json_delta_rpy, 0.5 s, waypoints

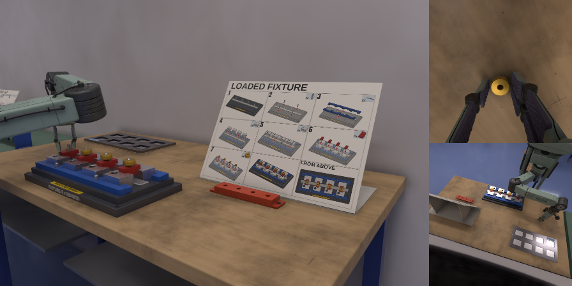R 629 190 882, 0 0 -100, 89 -46 0, 37. Base. Camera 95 -1038 1164, 72 66 -22, 67 -74 -2

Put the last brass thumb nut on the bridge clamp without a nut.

{"arm": {"position": {"x": 0.1, "y": 0.0, "z": -0.4}, "rotation": {"roll": 0.0, "pitch": -0.1, "yaw": 0.0}, "grip": 0.00}, "base": {"forward": 0.1, "left": 0.0, "turn_left": 0.0}}
